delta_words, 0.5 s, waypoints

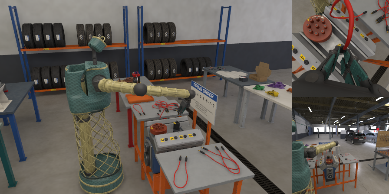R 332 901 1890, -32 90 30, 71 2 70, 15. Base. Camera 1128, 0 37 93, 100 1 0

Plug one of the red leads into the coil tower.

R left 11 down 47 away 12 tipaway 1 tipleft 1 close 15
